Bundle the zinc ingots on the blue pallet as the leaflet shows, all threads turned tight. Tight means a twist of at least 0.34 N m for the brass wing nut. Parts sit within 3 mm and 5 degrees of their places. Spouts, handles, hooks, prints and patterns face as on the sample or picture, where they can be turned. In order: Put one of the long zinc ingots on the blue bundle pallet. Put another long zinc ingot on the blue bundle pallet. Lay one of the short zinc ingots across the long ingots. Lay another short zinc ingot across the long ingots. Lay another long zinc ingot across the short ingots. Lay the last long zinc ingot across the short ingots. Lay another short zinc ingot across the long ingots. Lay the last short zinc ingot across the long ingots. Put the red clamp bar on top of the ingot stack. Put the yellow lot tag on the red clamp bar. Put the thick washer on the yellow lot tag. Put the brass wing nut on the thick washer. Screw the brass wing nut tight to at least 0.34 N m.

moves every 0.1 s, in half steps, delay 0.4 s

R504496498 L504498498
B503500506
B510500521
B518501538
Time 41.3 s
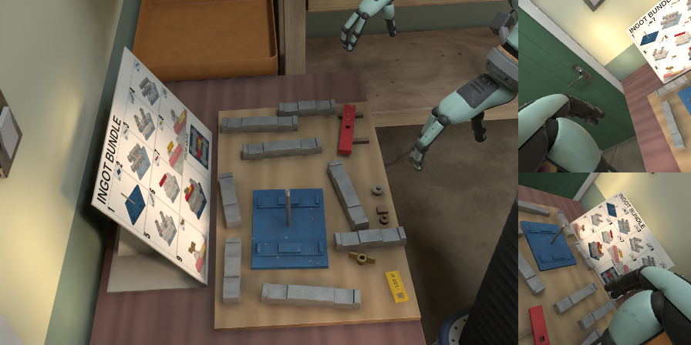C548 R547676489500600500407500462081t513490603i518589604m503590605e621660541 L555643380500600500593500538081t513510603i518411604m503410605e623606329

B523501548
B524501548
B519501539
B510500522
hold
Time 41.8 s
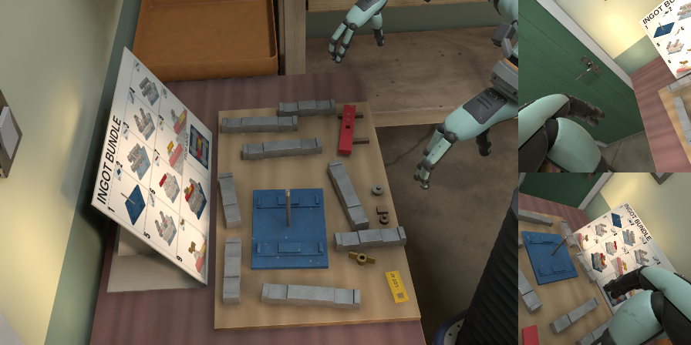C548 R532676470500600500413500451081t513490603i518589604m503590605e602660533 L553644363500600500587500549081t513510603i518411604m503410605e626606322

hold
hold
hold
hold
R497498495
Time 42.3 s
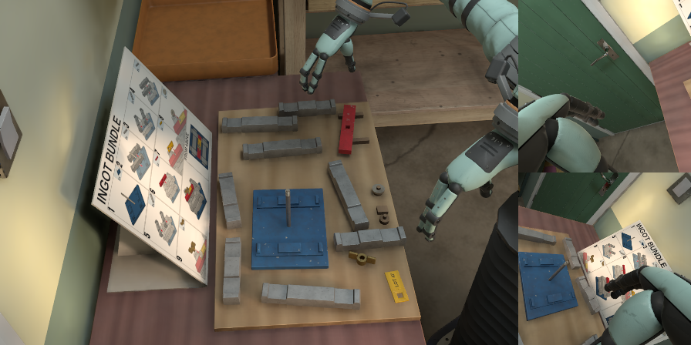C548 R526675462500600499416499447081t513490603i518589604m503590605e589661526 L554643357500600500585500553081t513510603i518411604m503410605e629605318

hold
hold
R505496502 L505496502
L502500499
R501498497e500492500 Le497498499
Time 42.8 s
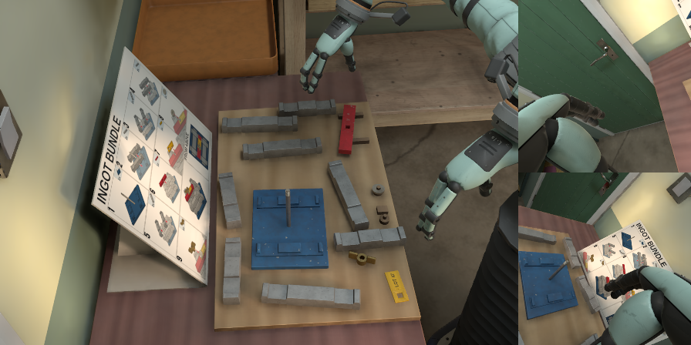C548 R525676461500600500416500446081t513490603i518589604m503590605e589660526 L552644355500600500584500554081t513510603i518411604m503410605e628606317

R501498497e504486503 Le497492499
R504498498e504482504 L504498498e497486499
Re504480504 Le497486499
Re504476504 Le497484499
Re504474504 L504500498e497482499
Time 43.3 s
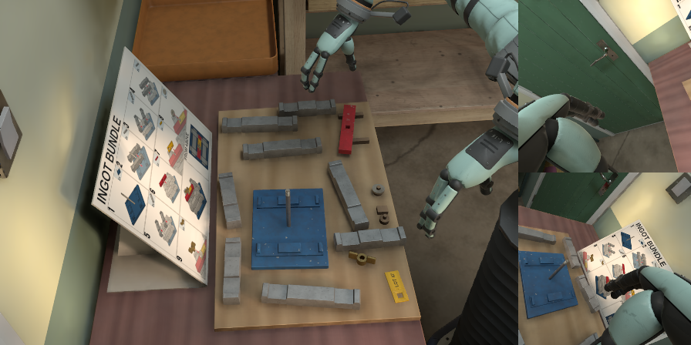C548 R525676461500600500416500447081t513490603i518589604m503590605e589659526 L552644355500600500584500554081t513510603i518411604m503410605e628605317

R502498499e505468506 Le498478501
Re507466505 Le496478502
Re505466506 Le496478500
Re504464504 Le496476500
Re504462504 Le496474502
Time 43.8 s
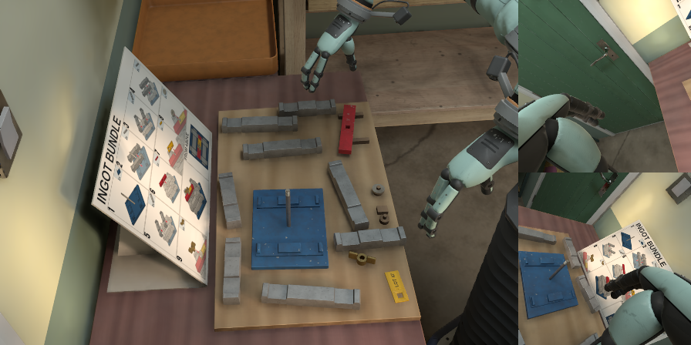C548 R525676461500600500416500446081t513490603i518589604m503590605e591652528 L552644356500600500585500553081t513510603i518411604m503410605e628600317

Re504462503 Le495476503
Re502462504 Le495478503
Re502464504 Le494480501
Re501464502 Le494478501
Re501462502 Le495476503
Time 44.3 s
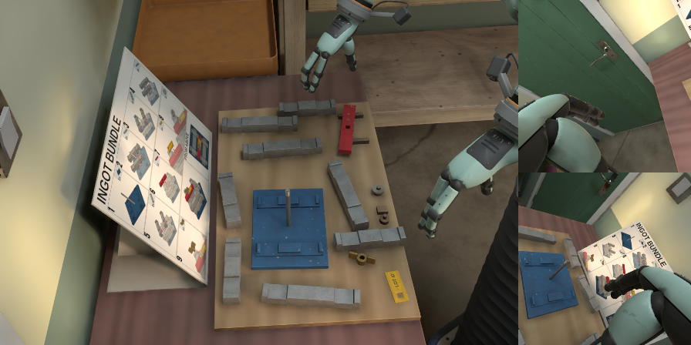C548 R525676461500600500416500446081t513490603i518589604m503590605e593642529 L552644356500600500584500554081t513510603i518411604m503410605e628592317

R504496500e499464503 L504496500e495480503
Re498470501 Le494484501
Re498476501 Le495486503
Re498478501 L502496499e495486503
R504494498 Le495492503
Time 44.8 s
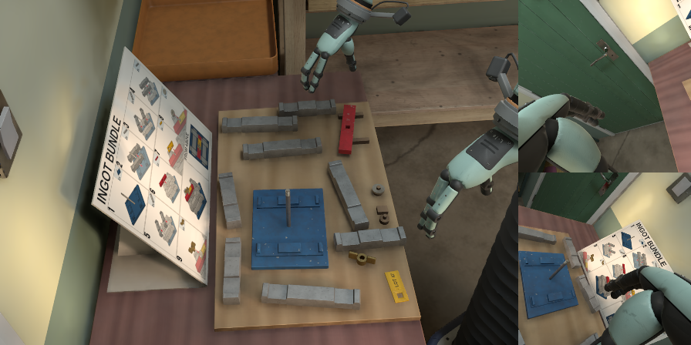C548 R525676461500600500416500446081t513490603i518589604m503590605e593632530 L553644356500600500584500553081t513510603i518411604m503410605e627586317

hold
Re500494500 Le498496501
hold
R503494501
hold
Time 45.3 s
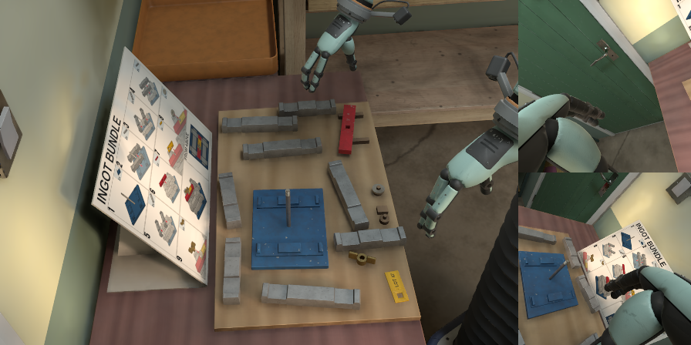C548 R525676461500600500416500446081t513490603i518589604m503590605e593627530 L552644356500600500584500554081t513510603i518411604m503410605e626583318

hold
hold
R498506501501494502500t500505501i500495501m500494500
R492520506504486503500t500511501i500489501m500489500
R486534512505476506500i500488501m500488500
R480544514507468510500t500513500i500488500m500488500
